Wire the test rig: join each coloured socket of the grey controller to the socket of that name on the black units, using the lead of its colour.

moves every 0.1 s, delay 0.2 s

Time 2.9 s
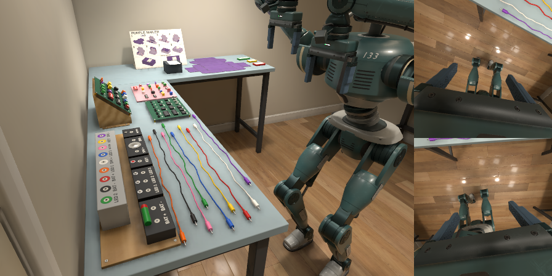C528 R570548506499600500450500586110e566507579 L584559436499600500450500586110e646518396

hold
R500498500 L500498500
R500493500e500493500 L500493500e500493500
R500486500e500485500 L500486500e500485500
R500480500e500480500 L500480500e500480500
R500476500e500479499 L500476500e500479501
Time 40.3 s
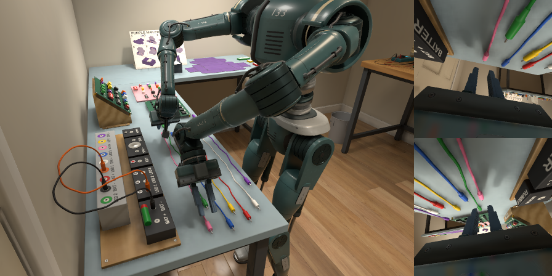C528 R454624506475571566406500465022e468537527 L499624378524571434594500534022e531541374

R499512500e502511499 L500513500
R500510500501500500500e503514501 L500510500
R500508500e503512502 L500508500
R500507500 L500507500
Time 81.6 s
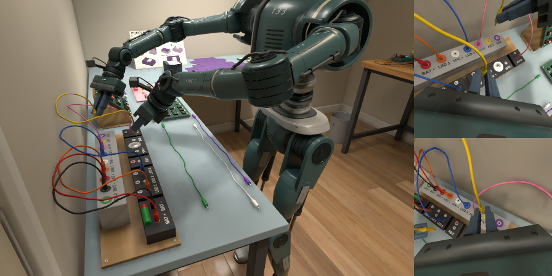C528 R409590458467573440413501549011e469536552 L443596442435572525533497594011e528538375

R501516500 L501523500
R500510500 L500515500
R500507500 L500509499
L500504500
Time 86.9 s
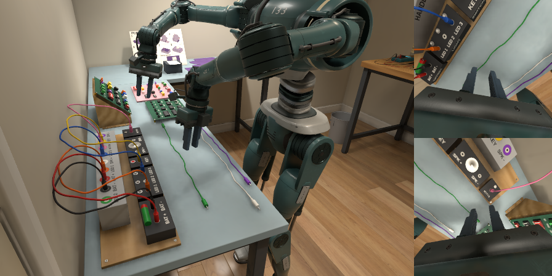C528 R443588500481598499402481509028e475519571 L488606433485598489568518571028e525523377

R541520549524490497500e502503503 L542502495483510483500e482499524
R541520549524490498500 L542502495484510482500e483502525
R541520548524490498500 L541504495484510483500e483508528
R541521547524490498500 L540507495484510483500
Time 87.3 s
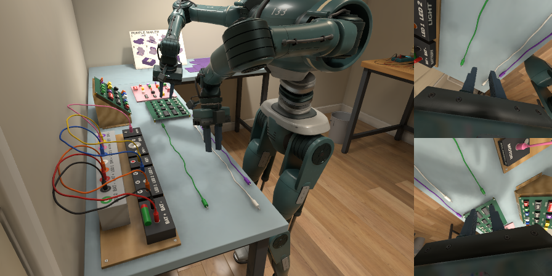C528 R459595519482595527402484491028e477519574 L504608431504595468581516557028e519522385

R539524546522490498500 L537512494485509484500
R535527543519492498500 L533517494487508486500
R525528533513495499500 L523519494491505491500
R514526522506497500500 L513519495496503496500
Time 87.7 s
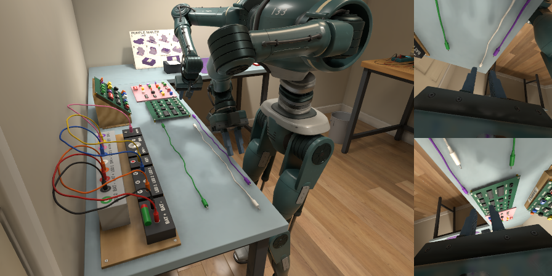C528 R477604539478580556404493472028e476525573 L522610428520580444591506541028e512528397

R506523513502499500500 L506516496
R502519508e505515505 L503513498500500499500
R500513504e505512506 L501509498
R499507502 L501505499
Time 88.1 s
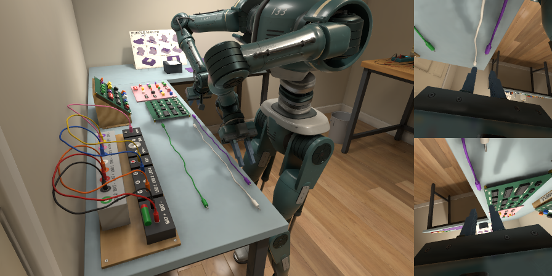C528 R486616552475570566406500465028e476534571 L531619426524571434594500534028e511536402

R499503500 L500502500
L500501500
hold
hold
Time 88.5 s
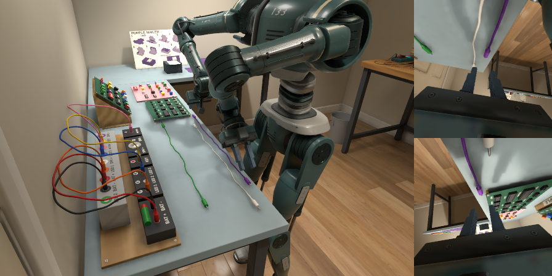C528 R486620554475571566406500465028e477537573 L531622425524571434594500534028e512538402

R500507499500500499494 L500506501500500500494
R500513497e501512496 L500512501
R500516498e503516498 L500515501
R500516499e503515497 L500515501
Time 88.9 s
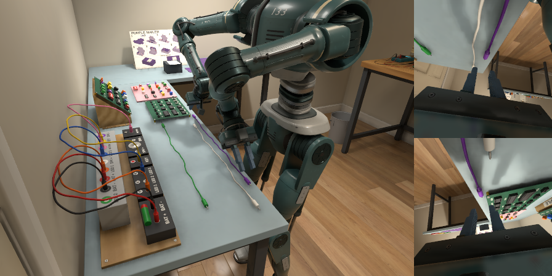C528 R486622553475571566406500465024e477538572 L531624425525571434594500535022e512539402

R501514500 L500513501
R501512500500500500500 L500512501
R500510500 L500510500500499501500
R500508500 L500508500
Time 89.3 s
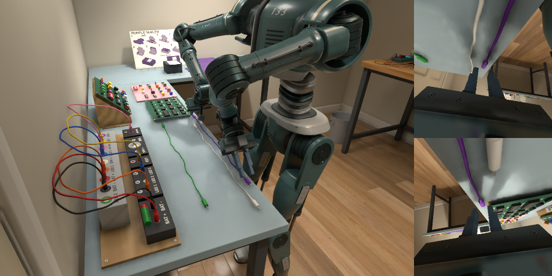C528 R486629553476571566406501465022e478543571 L531630426525571434594500534022e512543404

R500507500 L500507500500500500500
R500506500 L500506500e502506499
L500504500e503506497
hold
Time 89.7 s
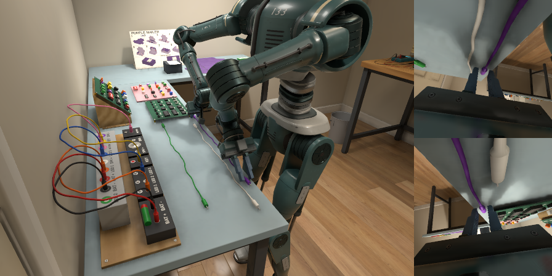C528 R486632553476571566406501465022e478546570 L531633426525571434594500535022e512546405

R500501500
R500501500500500500478 L500501500500500500478
hold
hold
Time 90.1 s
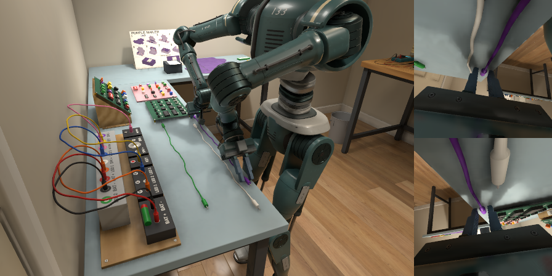C528 R486632553475571567406500465022e478546569 L531634426525570433594500535022e513547404

hold
hold
hold
hold
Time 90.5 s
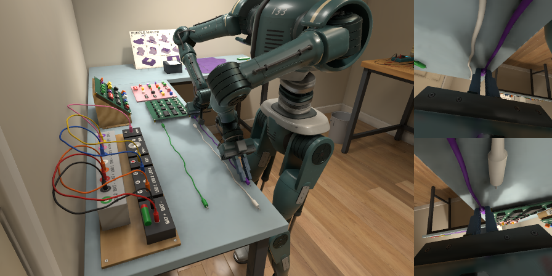C528 R485632552475570566406500465011e477546569 L531634426524570433594501535011e513547405

R500493500 L500492500
R496483498 L498482499501499500500
R487472494498501500500 L491472497503498502500
R478466490495503500500 L484466495505496504500
R468463486490505500500 L477463493509493507500
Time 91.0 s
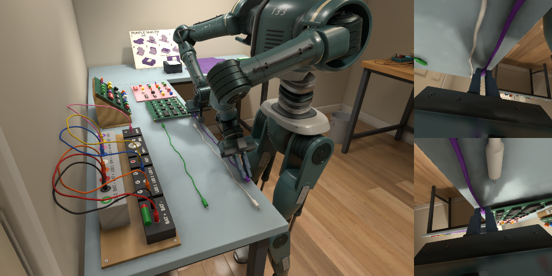C528 R485629552476571566406500465011e478544571 L531630426525571434594500535011e513545403

R460463482486508501500 L472463493514490510500
R456464480484509501500 L469465493516488513500
R455466479483509501500 L466467493517487514500e529466460
R454469477482509501500 L463469495517487513500
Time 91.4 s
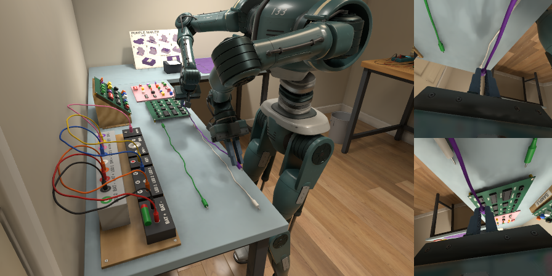C528 R472614546480579557404496472011e480532579 L521614423523582447589504545011e517529389

R453471475482510501500 L461471498518487513500
R454473473482510501500e498486496 L460473502518487514500
R456474471482509501500 L459475505518487514500
R458476469482509501500 L457477510518487514500e516496487
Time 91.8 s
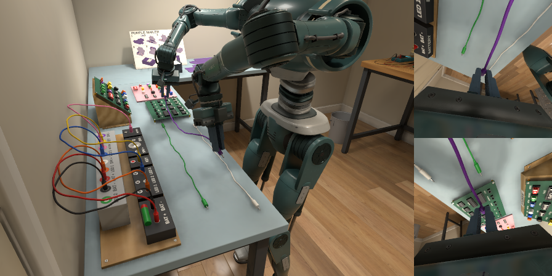C528 R452600537486592537401489488011e483525584 L505600421512596475578506562011e529518373

R460479467481510501500 L455478514518487515500
R462482466481510501500 L454481519517487515500
R465484464482509501500 L455483523518487514500
R468485462482510501500 L454485528518487514500
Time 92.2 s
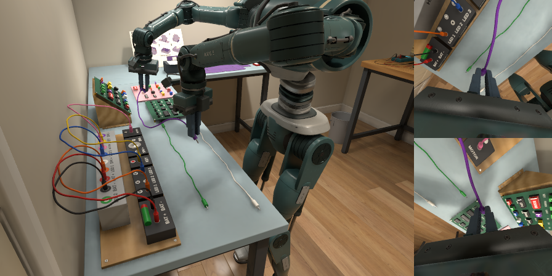C528 R434589523488599512401488506011e480520579 L487589426494600503563502577011e536516367

R471487461482510501500 L454487531518487514500e490508507
R474489460482510501500 L454489536518487514500
R477492460481510501500 L454490540518487515500
R480494459481509501500 L456493543517487515500
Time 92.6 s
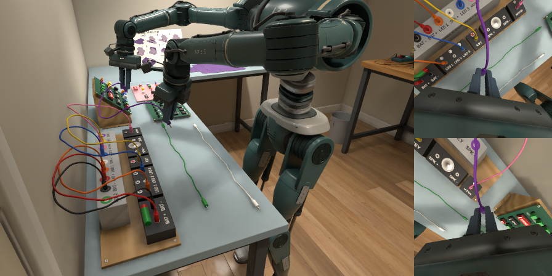C528 R421583509488599490403490522011e475522571 L470583435474594523550492586011e534520369

R482495459482508502500 L457494545515488514500
R485497459484507503500e494507484 L458497547508492512500e471512533
R487499460486504503500e495507483 L460499547501495509500e466507544
R490502463488502504500e495509484 L464502544495498507500e468503549
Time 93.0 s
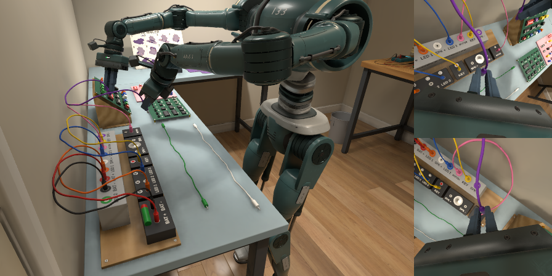C528 R411579491483592465407497536011e472526564 L450578453450578539536478591011e526527377

R494505468490500504500 L470506539492499505500
R497511476492500504500 L479516529491500504500
R499519485492500504500 L487528520491500504500
R500530492492500504500 L494544509491500504500
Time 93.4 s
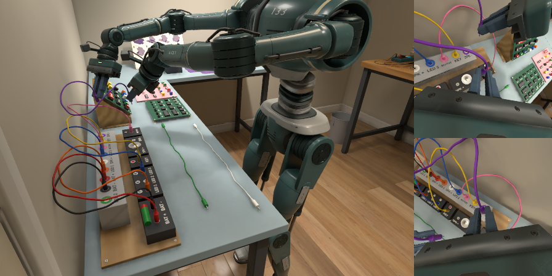C528 R406579473476582448409500542011e470529557 L433578474438571535533483593011e513529396

R500538498492500504500 L498554503491500504500e498526518
R500537500494500503500 L500552500494501503500e500526514
R500531500 L501543500e502525511
R501523500499500500500 L501532499499500501500e503518507
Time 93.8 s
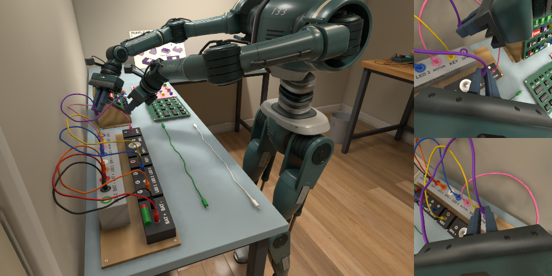C528 R405591468472573438409500541011e471539557 L429596479434571525533497594011e510537407

R501517501 L501524500
R500510501 L500515500
R500505500 L500508500
R501503499 L500504500
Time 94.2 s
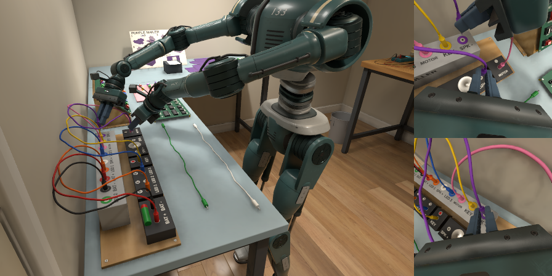C528 R405601468471571436409501542011e472545556 L429610479433570524534500594011e511546411

hold
R500501500 L501501500
hold
L500500500
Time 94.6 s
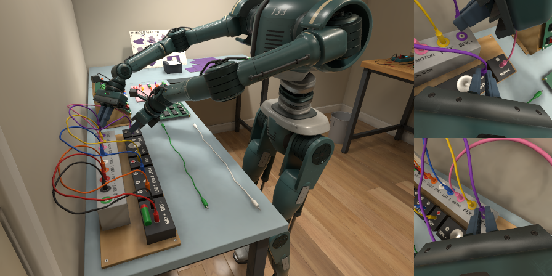C528 R405604468471571436409501542011e472546556 L429613479433570524534500594011e511548412

hold
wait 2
R500501500 L500502501
R501502500 L500505501
R501503500 L500507501
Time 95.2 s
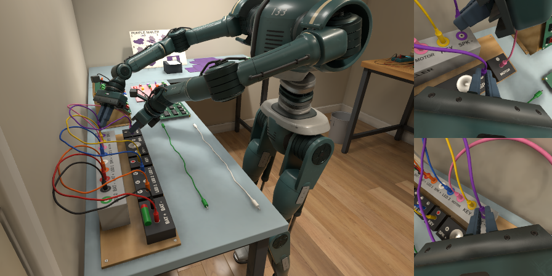C528 R405604468471571436409501542011e472546556 L429613479433570524533500594011e511548412

R500503500 L500506500
R500504500 L500505500
R500504500 L501505500
R500505500 L501505500
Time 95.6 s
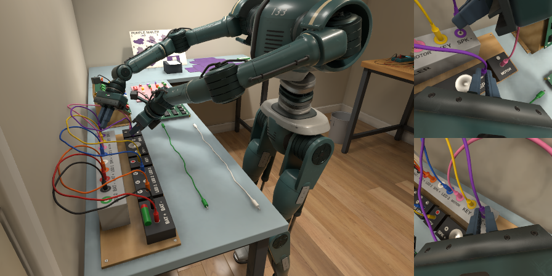C528 R405605468471571436409501541011e472547556 L429616479433570524534500594011e511549413

R500505500 L500506500
R500508500 L500508500
R500512501 L500512500500500499500
R501515502502500499500 L501516500500500497500
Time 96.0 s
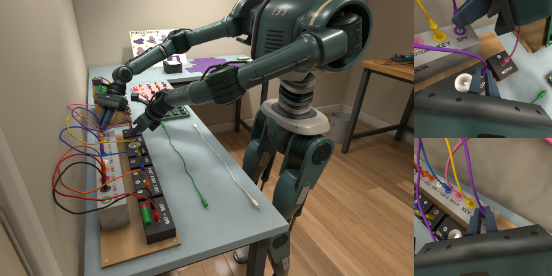C528 R405607468471571436409500542011e473548555 L429617479433570524533500594011e512550413

R502516504504500498500 L503517499499500496500
R503519505505500497500e498500494 L504520499498500495500
R503519506 L505520499
R503519506505499497500
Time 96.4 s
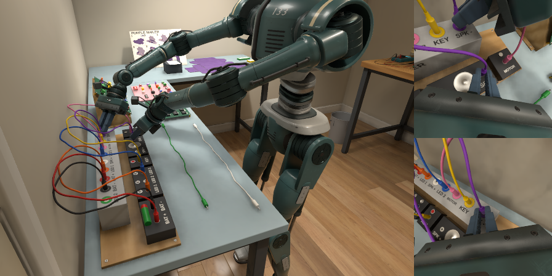C528 R405609468470571436409499542011e473550554 L429620479433571524534500594011e512552415

R503518505
R502513504503499497500 L503512499499500496500
R501506502501500498500 L501506500500500497500
R501503501501500499500 L500502500500500498500
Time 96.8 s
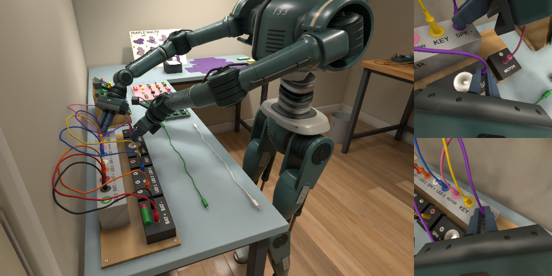C528 R405610468470571436409499542011e473549553 L429620479433570523534501594011e512553415

R500500500501500499500 L500500501500500500500
R500499500 L499499501
hold
hold
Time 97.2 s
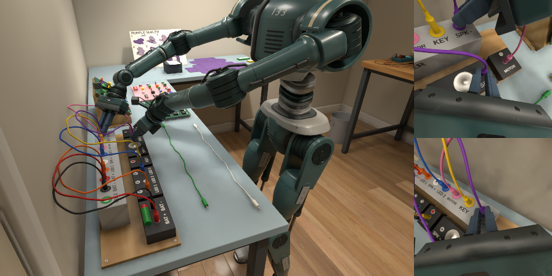C528 R405610468471571436409500542011e473549554 L429620479433570524534500594011e512553414

R501499500500499500511 L500499501500500500511
hold
hold
hold
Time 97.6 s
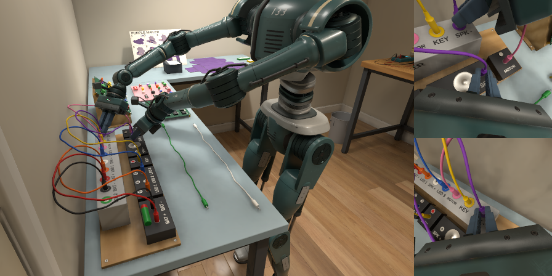C528 R405609468471571436409500541015e473549554 L429620479433571524534500594017e512553414

R500495502 L502496498e499495496
R501486504 L508488497e499490488
R502475505 L513478495e500486480
R502466505 L516470494500500499500e500481477
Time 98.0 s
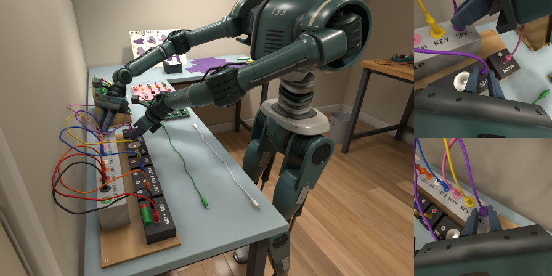C528 R405608469471571436409500541022e473548555 L430619479433571523534500594022e512552414

R501460503503499500500 L521470489498501497500
R501457502508497500500 L529477482494503494500
R503458503512495499500e495468498 L533487477492505491500
R508461506514495499500e496467498 L534495476490507489500
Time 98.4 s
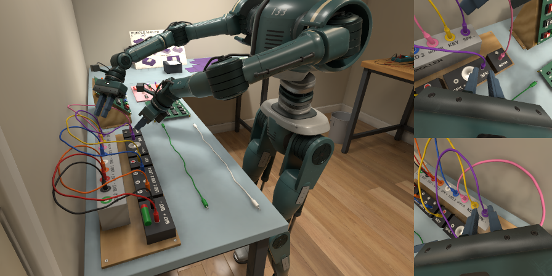C528 R406593471472573438408499540022e472541560 L438607475435573523535502594022e512544404

R517471511515494499500e499471503 L534499475489507488500
R525485518516494499500 L534501475489507488500
R534499523518493499506 L538503472487508486506e505477487
R541510527521491499500 L544504467485510484500e506476487
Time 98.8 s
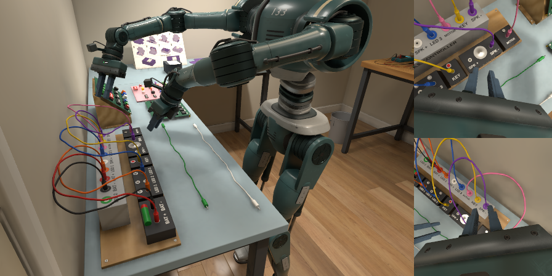C528 R412578475477585453406492532022e470527560 L453604464449585516544509589022e514533394

R546517529523490499500e502492506 L548503463484510482500e508478487
R547520530524491499500e503492506 L550503462483510481500e507482488
R547521530524491499500e501494502 L550503462483511481500e506484492
R547521529524491499500e500493499 L550503462483511481500
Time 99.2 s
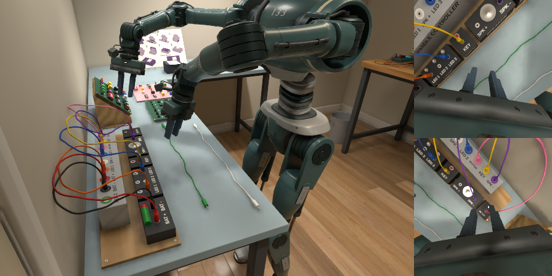C528 R430583487482596480402485516028e472522565 L471606450471596501558517579028e517524388

R548522529524490499500 L550503463483511481500
R548521529524490499500 L549502463482510482500
R548521529524491498500 L549502463482510482500e500492501
R548522529525491498500 L549503463483511481500e499494502
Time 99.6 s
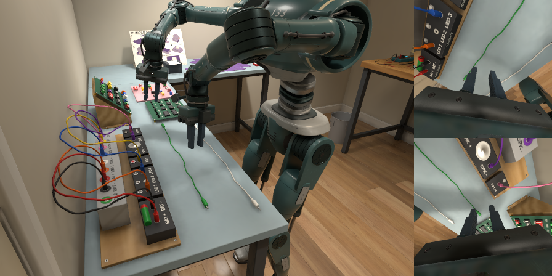C528 R450592500483598513401483497028e472519564 L492607433495598479575518564028e520518384

R547522528525491499500 L548503463483511481500e499500501
R547522528524491499500 L549503464483510481500e501513497
R546524528523491499500 L548506465483510482500e501518495
R543527528521492499500 L545511465485510484500e499519500
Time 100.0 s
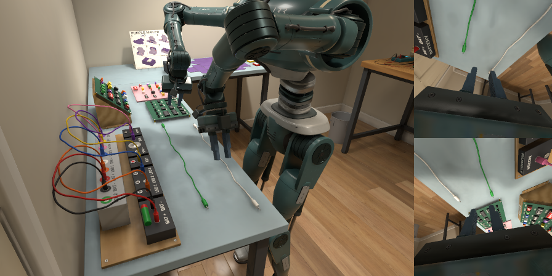C528 R471601512481587545403490478028e469521556 L513608417515587454587511548028e520516384

R533529524516494499500 L537515470488507488500
R520528517509496499500 L525519479493504493500e506527493
R510524511504499499500 L514520488e508525491
R504519507 L507518492499500499500e507521494
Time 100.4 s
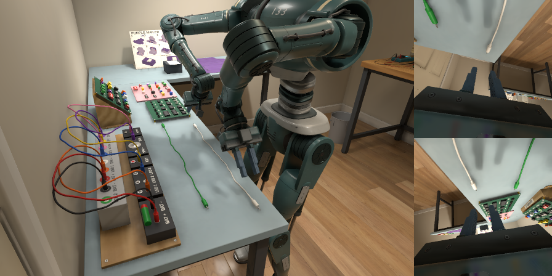C528 R485611522476573564406498467028e467532543 L529612404524573436593502536028e521523383

R501515505 L503514496e507518494
R500510502 L501510498e507514494
R500505501 L500505499e504507497
Le502504499
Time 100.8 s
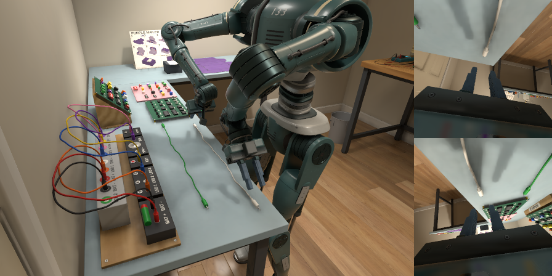C528 R488620526476571566406499466028e468539541 L533620400525570433594500535028e524533379

L500500500
L500500500
hold
hold
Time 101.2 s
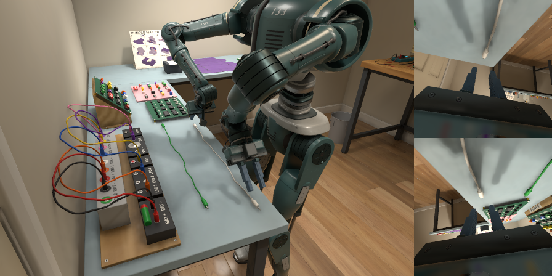C528 R488621526476571566406500466028e468540541 L534621400525570434594500535028e525536378

R499506501500499500494 L500507499500500500494
R498512501 L499513498
R499514501501499500500 L499516498
R499514501 L500516499501501500500e503512500
R500513500 L500514499e507515497
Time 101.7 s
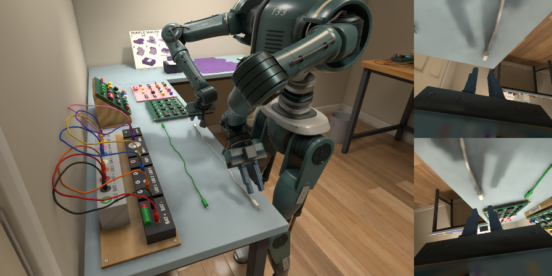C528 R488623526475571566406500465023e468541541 L533623399525570434594500535023e525537378

R500512500 L501512500e506514498
R500510500 L500510500e503511501
R500508500 L500508501e500507503
R500507500 L500507500
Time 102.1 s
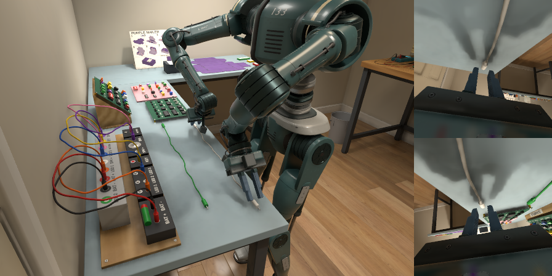C528 R487629526475570567406500465022e469545539 L533630399525571434594500534022e527543378

R500506500 L500506500
R500504500 L500504500
hold
hold
